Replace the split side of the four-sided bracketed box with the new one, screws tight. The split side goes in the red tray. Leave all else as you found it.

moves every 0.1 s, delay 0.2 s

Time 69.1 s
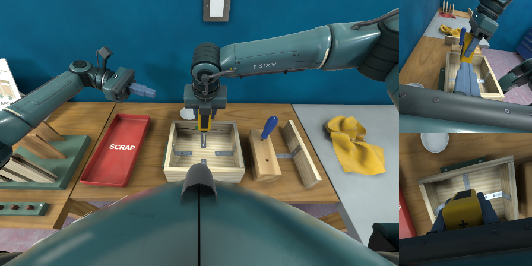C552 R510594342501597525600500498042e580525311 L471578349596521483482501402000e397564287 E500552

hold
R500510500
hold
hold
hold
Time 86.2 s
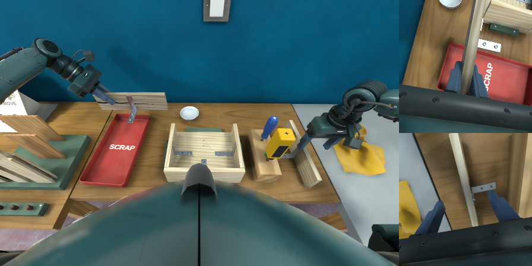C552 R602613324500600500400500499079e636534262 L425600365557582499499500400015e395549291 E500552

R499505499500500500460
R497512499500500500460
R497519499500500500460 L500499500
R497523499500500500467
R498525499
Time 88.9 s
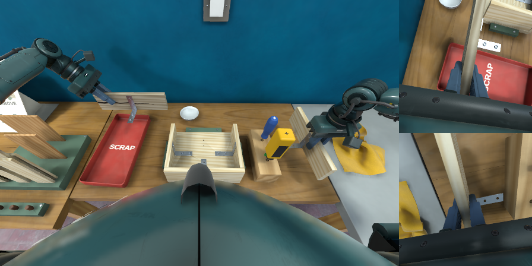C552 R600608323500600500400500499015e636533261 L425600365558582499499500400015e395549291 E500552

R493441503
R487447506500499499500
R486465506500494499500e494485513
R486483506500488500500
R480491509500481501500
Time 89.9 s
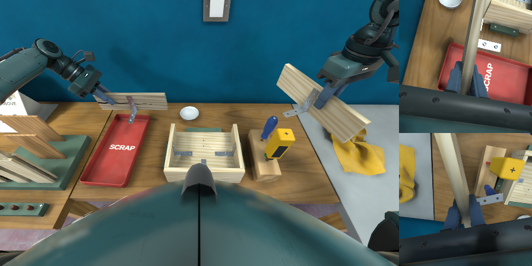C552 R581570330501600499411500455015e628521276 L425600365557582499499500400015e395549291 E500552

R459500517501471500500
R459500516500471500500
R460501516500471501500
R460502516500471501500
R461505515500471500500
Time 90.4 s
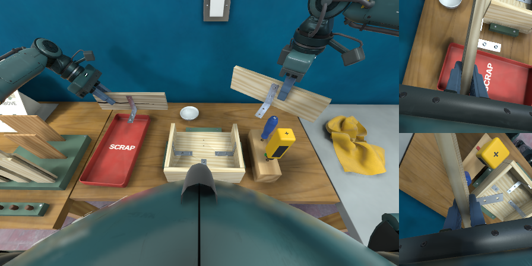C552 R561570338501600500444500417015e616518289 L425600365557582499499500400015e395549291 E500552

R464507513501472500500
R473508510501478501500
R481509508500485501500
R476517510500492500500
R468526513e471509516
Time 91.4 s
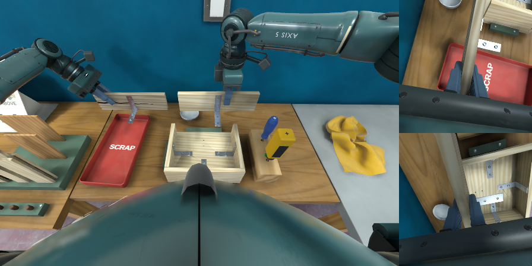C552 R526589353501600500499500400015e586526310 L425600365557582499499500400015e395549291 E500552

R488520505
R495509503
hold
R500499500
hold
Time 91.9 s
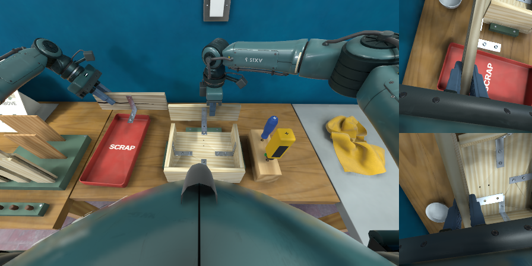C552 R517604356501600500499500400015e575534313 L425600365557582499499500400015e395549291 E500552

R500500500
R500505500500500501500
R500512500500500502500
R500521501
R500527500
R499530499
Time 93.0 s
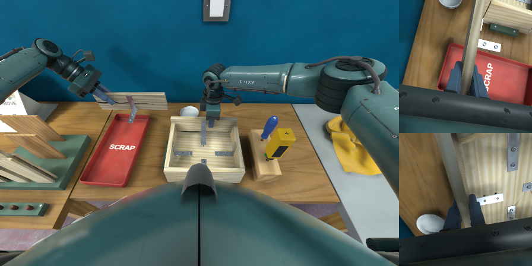C552 R517622357499600500499500400015e573544312 L425600365557582499499500400015e395549291 E500552

hold
hold
R500500499
R501501497
R501502497
R501502499
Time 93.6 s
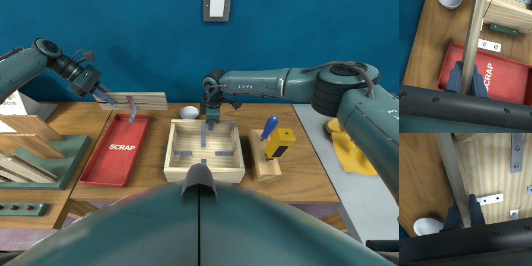C552 R517625356499600500499500400015e573546312 L425600365557582499499500400015e395549291 E500552

R500502500500500500500
hold
hold
R500502500500500501518
hold
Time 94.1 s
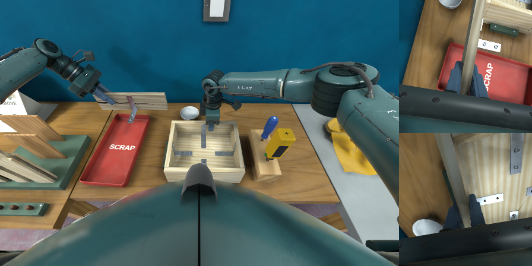C552 R517625356500600500499500400015e572546312 L425600365558582499499500400015e395549291 E500552

R500501500
hold
hold
hold
R500499500
R500494500
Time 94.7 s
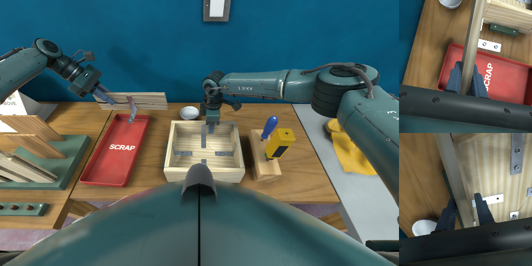C552 R517626356500600500499500400033e573546312 L425600365557582499499500400015e395549291 E500552

R500486500
R500475500
R499466501500500500489
R498468500500499500500
R497476499500496500500
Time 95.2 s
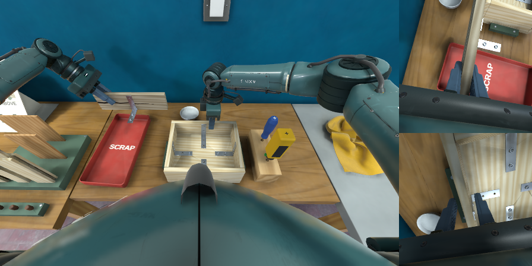C552 R517618356500600500499500400033e574543312 L425600365558582499499500400015e395549291 E500552

R494485498500488500500
R492491498500480499500
R488492497500473500500
R485492496499468500500 L501499500
R484492495499466500500 L507499500
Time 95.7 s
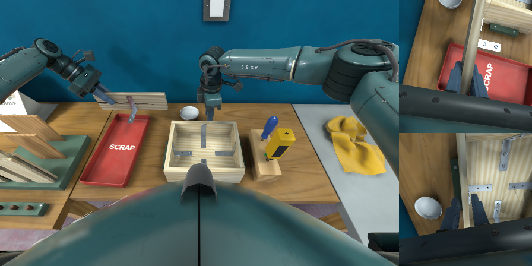C552 R514607355500600501521501402022e574537313 L425600365557582499499500400015e395549291 E500552

R484492495500466500500 L515499500e499497498
R485492495501466500500 L523499499
R485492495500466500500 L528498500
R484492495500466500500 L531499500
R484493496500466500500 L531499500
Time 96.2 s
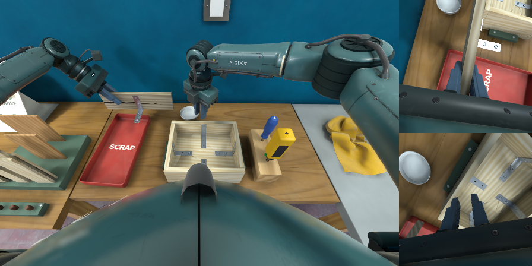C552 R504602352500600500580500440022e567536314 L435599365557582499499500400015e395548291 E500552

R484494497500467500500 L531499499
R486495497500470500500 L530499499
R490497498500478500500 L530499500e506498505
R490499499500486500500 L531499500501500500500
R478502499500493500500 L531498500
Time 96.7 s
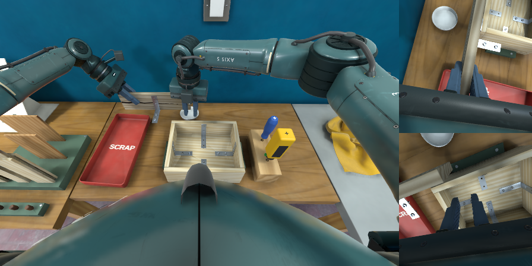C552 R497600350500600500599500489022e562535314 L450599365557582499499500400015e398549293 E500552

R465504498 L529499500
R467505498 L524499500
R478504499 L518499499
R491502500 L510499500
hold
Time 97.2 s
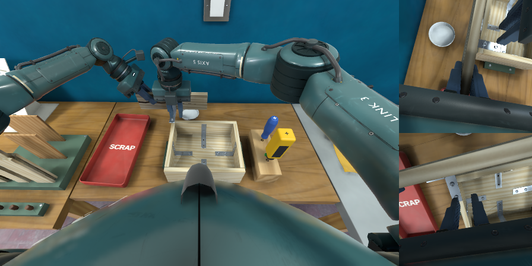C552 R484601350500600500600500499022e549537312 L465599365557582500499501400015e402549297 E500552

R500500501
hold
hold
R500504499500500500494
R500508498
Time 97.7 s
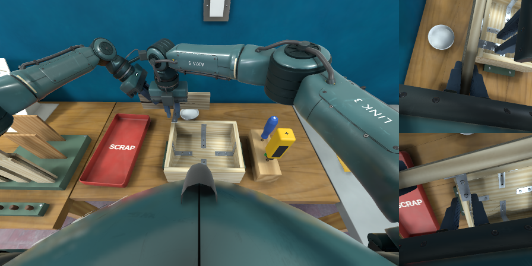C552 R482601350500600500600500498022e546538312 L466599365557582500499501400015e403549297 E500552

R500510499
R500508500
R500507500
R500506499
hold
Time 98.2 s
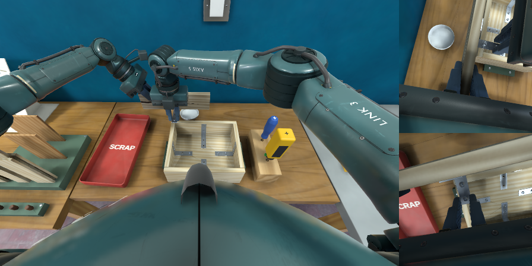C552 R482605350500600500600500498016e546539312 L466599365557582500499501400015e403549297 E500552

hold
hold
R500500500500500500484
hold
hold
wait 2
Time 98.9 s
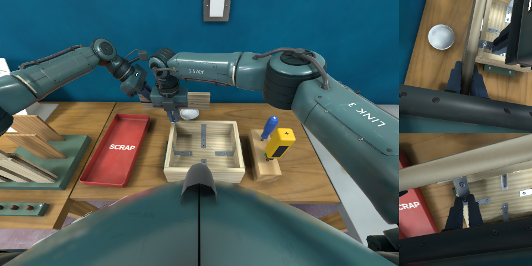C552 R482607350500600500600500498009e546540312 L466599365557582500499501400015e403549297 E500552

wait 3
R500496500
R500491500
R500487500
R500485500
R503482500
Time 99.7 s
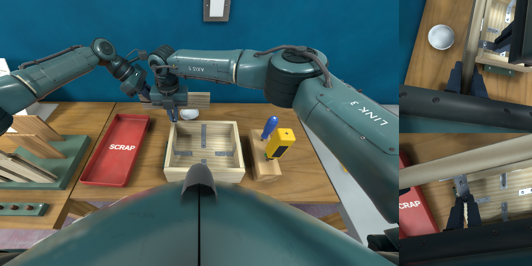C552 R482604350500600500600500498008e546539312 L466599365557582500499501400015e403549297 E500552

R508481500
R523488501
R538498500
R546503500
R547506498e545497500
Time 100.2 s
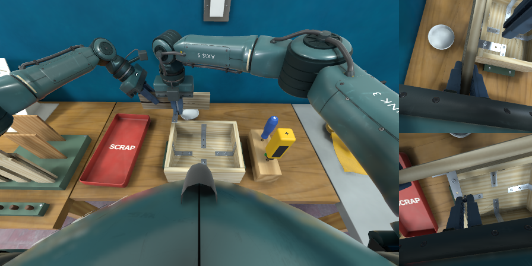C552 R489596350500600501600500498008e552534313 L466599365557582500499501400015e403549297 E500552

R538517492e537503498 L500499499
R527529486500499500500e528510497
R514538482
R505542481
R500542485
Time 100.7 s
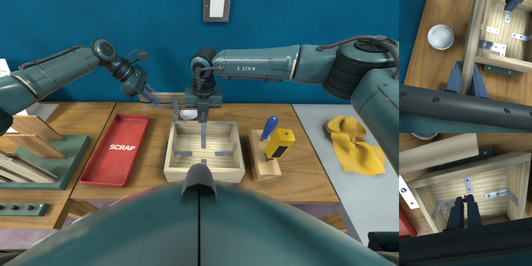C552 R509609344500600500600500499008e575538313 L466600365557582500499501400015e403550297 E500552

R500539491
R500530495
R500520498
R500510500
hold
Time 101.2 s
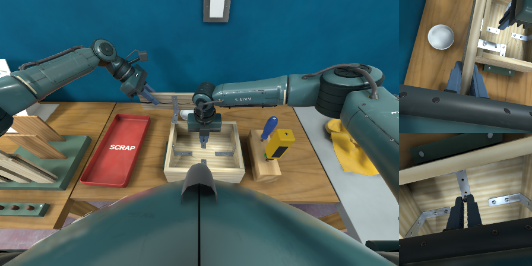C552 R510627340500600500600500499008e575547312 L466600365557582500499501400015e403550297 E500552

hold
R500501499
R500504499
R500505499
R500505500
R500505500
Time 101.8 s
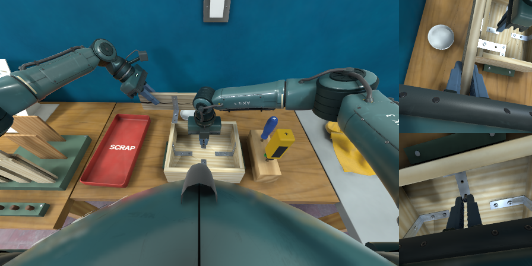C552 R510630339500600500600500499008e574549312 L466600365557582500499501400015e403550297 E500552

R500504500
R500504500
R500504501
hold
hold
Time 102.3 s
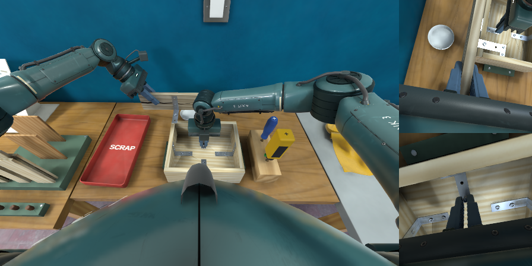C552 R510632339500600500600500499008e573550312 L466600365557582500499501400015e403550297 E500552

hold
R500500501500500500510
R500500501500500500508
hold
hold
R500496499
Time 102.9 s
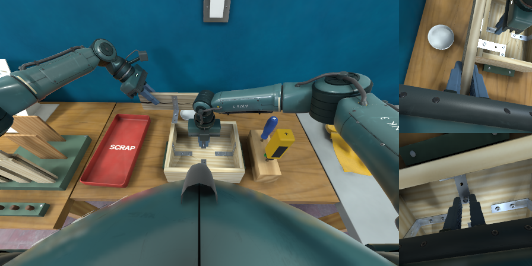C552 R510632340500600500600500499016e573550311 L466600365557582500499501400015e403550297 E500552

R500490499
R500479501
R500468505
R500461512500500500506
R501459522
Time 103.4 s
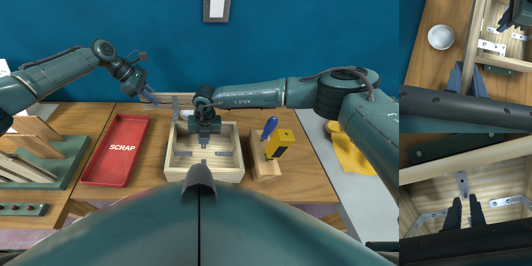C552 R510626340500600500600500499016e574548312 L466600365557582500499501400015e403550297 E500552

R499459529500501500500
R493460530499501500500
R482467525
R466481517
R455492510
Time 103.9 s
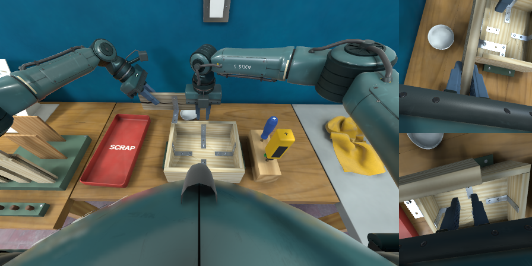C552 R506602354500600499600500498022e568537313 L466600365557582500499501400015e403550297 E500552

R451501504
R458504500
R470504499501501500500
R483503500
hold
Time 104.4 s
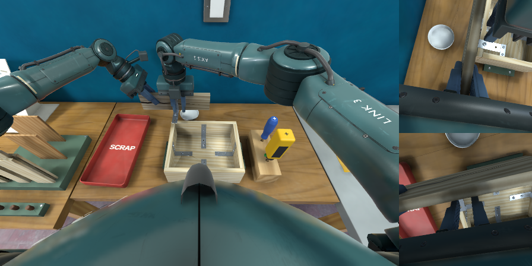C552 R485601357500600499600500498022e546538312 L467600365557582500499501400015e403550297 E500552

hold
R500500500
hold
R500502500500499500494
R500507500500498500500
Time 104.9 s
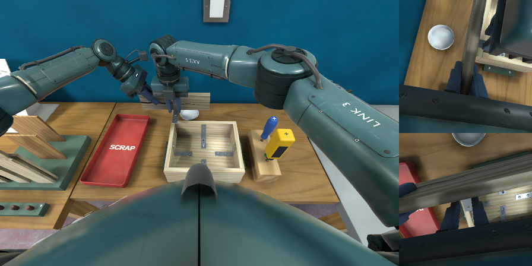C552 R482602357500600500600500497022e541539310 L466600365557582500499501400015e403550297 E500552

R500510500
R500509500500499500500
R500508500
R500508500
R500505500
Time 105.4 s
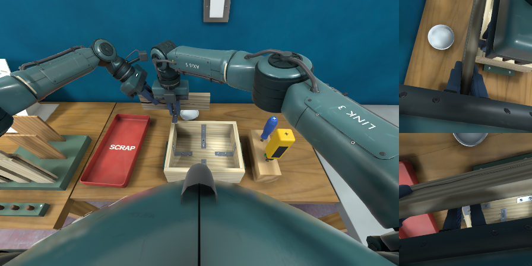C552 R482605357500600500600500500016e540541310 L466600365557582500499501400015e403550297 E500552

R500502500
R500501500500500500484
hold
hold
hold
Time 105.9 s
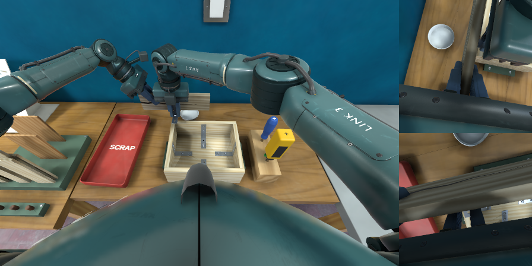C552 R482607357500600500600500500010e540542310 L466600365557582500499501400015e403550297 E500552

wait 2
R500496500
R500491500
R499487500
R500485500 L500500500
R502482500
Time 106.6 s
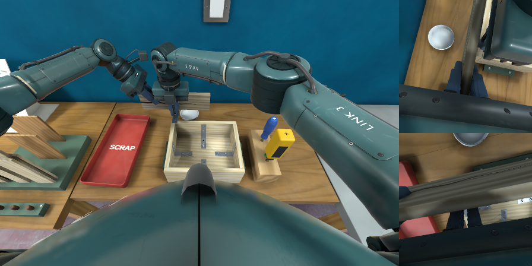C552 R482605357500600500600500500008e540540310 L466599365557582500499501400015e403550297 E500552

R508481501
R523488500
R539497500
R548502499
R548507498500501500500
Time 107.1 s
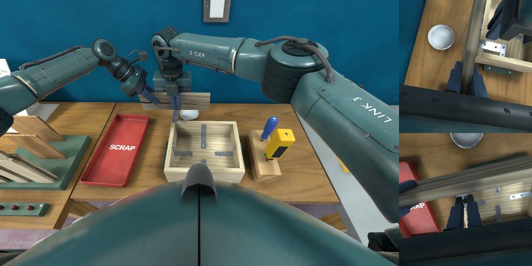C552 R487597357500600500600500500008e547536312 L467600365557582500499501400015e403550297 E500552

R538518493
R528530486
R514538482e518513498
R504542481
R500542484
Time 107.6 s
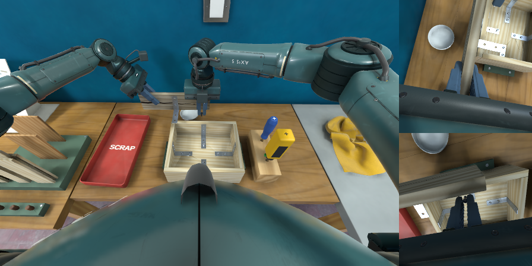C552 R509605354500600500600500499008e571538313 L466600365557582500499501400015e403550297 E500552

R500540490
R500531495
R499520498
R499509500
R500503500
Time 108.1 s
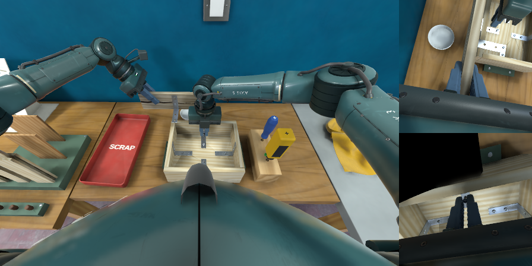C552 R510625347500600500600500499008e572547312 L466599365557582500499501400015e403549297 E500552

hold
hold
R500502500
R500505500
R500506500
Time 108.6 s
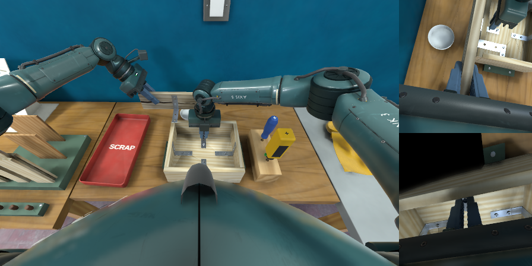C552 R510628347500600500600500499008e571548312 L466599365557582500499501400015e403549297 E500552

R500506500
R500505500
R500504500
R500503500
hold
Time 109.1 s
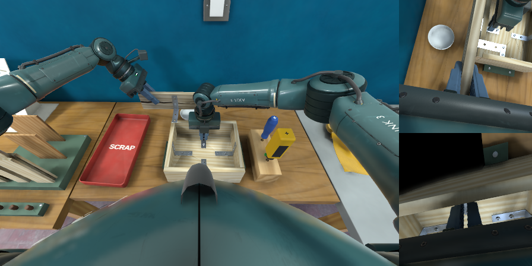C552 R510631347500600500600500499008e570550312 L466599365557582500499501400015e403549297 E500552

hold
R500500500500500500510 L492500500
R500499500500500500508 L483500500
R500493500 L471500500
R500485500500500500517 L463500499e487496490
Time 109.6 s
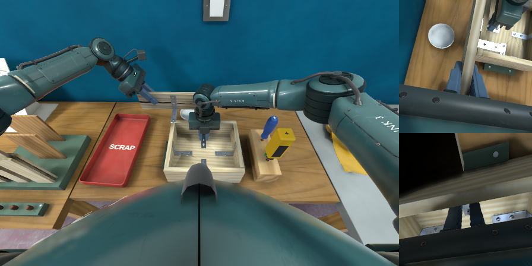C552 R510632347500600500600500499018e570550312 L464599365557582500499501400015e402549297 E500552

R500474500 L460499496500499499500
R500464500 L463499492500498500500
R501456500 L475501491500495500500
R502451500 L485500493500490500500
R506455498501500500500 L488500490500484499500
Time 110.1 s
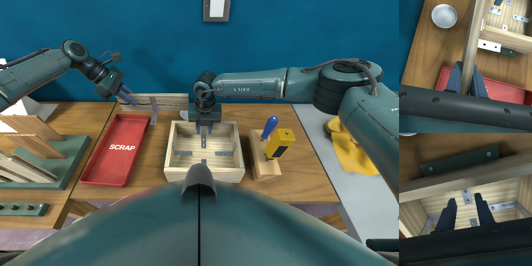C552 R510616347500600500600500499033e574542313 L444600363557582502503501400015e393549289 E500552

R510461494503500500540 L485500486500480499500
R519463489506500500540 L485501483500480499500
R528464486508501500540 L486501481500480499500
R533465484509501500538 L486501479499479499500
R534466482509501499500 L486500479500479499500
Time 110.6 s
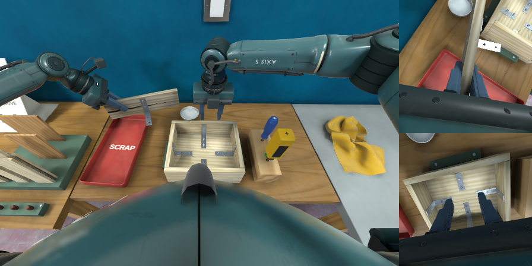C552 R518594342500600509600500498054e587529309 L437601355553582522538501407015e381547273 E500552

R535469481509501499500e538477477 L486501479500480500500
R537472480509501499500e538482474 L485501479500479500500
R535479480506501500500e537491473 L485501480500479499500
R534487481503501500500e532497474 L485501480500479499500
R538494478e534500469 L485501479499479499500
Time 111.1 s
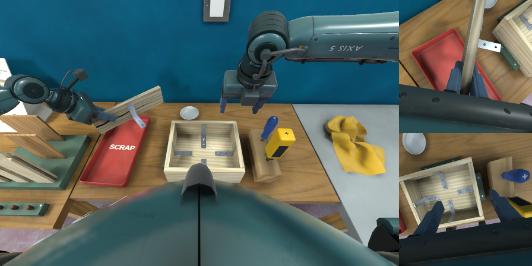C552 R536579333501597524600500497083e605520299 L429601345541582540569501427015e374543258 E500552

R542498475500500499500 L485501479500479499500
R543501474 L485501478500479500500
R540504475 L486501479500479500500
R531504481 L486503481500480499500
R520502488 L488506484500482499500
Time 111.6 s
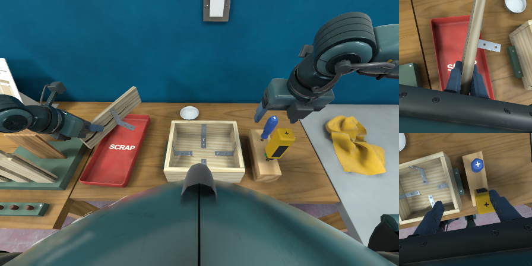C552 R559577318501597526600500497083e628523276 L420602332520582553593501464015e370537241 E500552

R509501495 L491510488500487500500
R503501499 L494513492500493500500
L497521495
L498528498
L500525500
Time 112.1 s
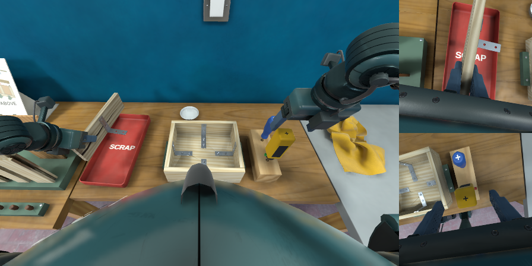C552 R564578315501597526600500497083e632525269 L416609326509582556599500484015e370536238 E500552

L500518500
L501509500
hold
L500500500
hold
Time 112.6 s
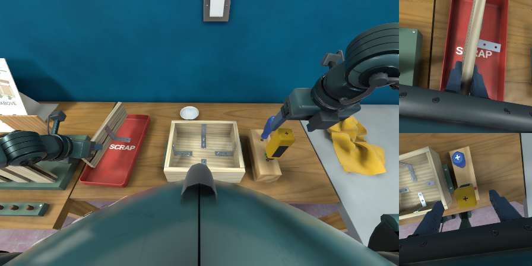C552 R564578315501597526600500497083e632525270 L416617326509582556599500483015e371539241 E500552

R500501500500500500483 L500500500
R500508501501501500500 L500505500501500500500
R500517501 L499511500
R499525501 L499515501
R499528503 L499517501
R500530503 L499517500
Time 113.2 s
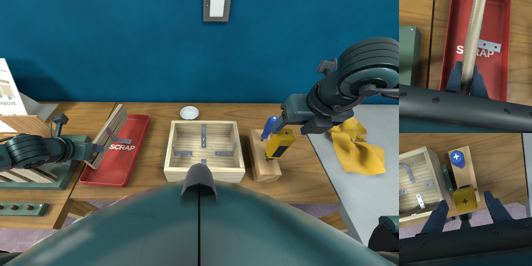C552 R564583316501596526600500496066e632526270 L416621326509582556599500483015e371539242 E500552

R500529503 L500515500501500501500
R500525502e499505504 L500510500
R500520502501500500460 L500507500
R500510501501500500460 L500505500
R500503500500500500460 L500504500
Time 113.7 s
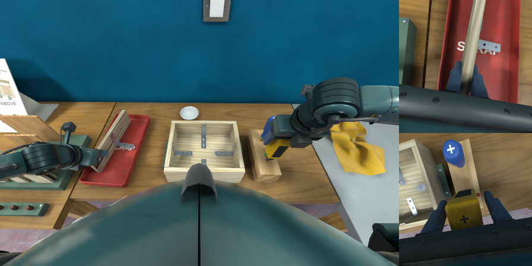C552 R564598317501596527600500495065e631531273 L416629326508582557599501483015e371543245 E500552

R500500500500500500460 L500502500
R500500500500500500460 L499502500
R500500500500500500490
R500500500500500500490
R500500500500500500490
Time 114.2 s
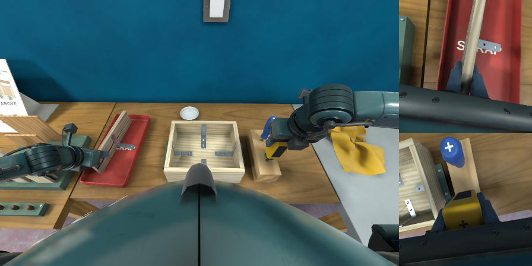C552 R564600317501596527600500495042e630532273 L416630326509582557599501483015e371544246 E500552

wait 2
R500492500 L499502500500499500524
R500484500
R500473500
R500465500
R500462500
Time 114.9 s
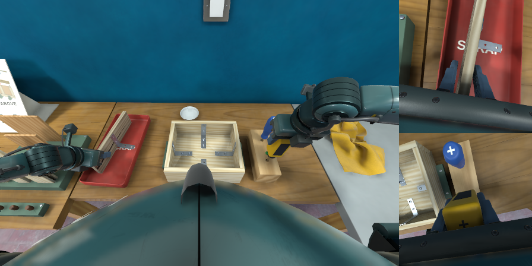C552 R564595317501596527600500495042e631531273 L416631326509582557599501484033e371544246 E500552

R499461501 L500499500
R498457502 L500493500
R493455504e493479506 L500486500
R479467510 L500480500
R465481516500500500500 L500475500
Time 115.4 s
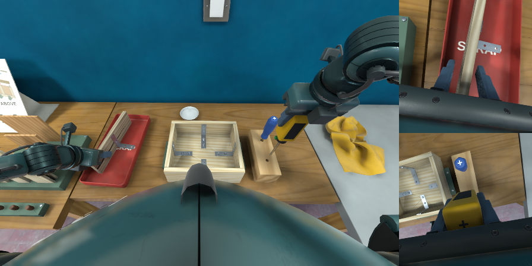C552 R563574317501596527600500496042e631525271 L415629326508582557599501484039e371543245 E500552

R457493520500499500500 L500470500
R455499521 L500465500
R454501520500499501500e461490535 L500461500
R454502520e460491531 L500461499
R454501521500499500500e458494529 L500469499
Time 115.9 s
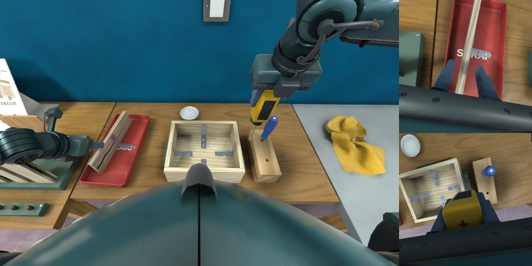C552 R543567327502596526600499496042e616515289 L415612326508582557599501484039e370538240 E500552

R454502521500498500500e457497526 L500480500
R455504521e458500522 L501490501
R457508520500499501500e459503519
R466519515
R477530510
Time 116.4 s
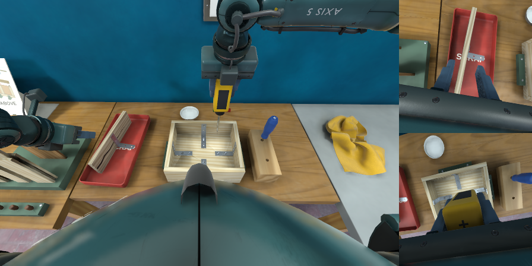C552 R516569339501597525600500499042e588513306 L416600326508582557599501484039e370534235 E500552

R490537505 L500500500
R498537502
R501531500
R500520499500499500500
R500510499
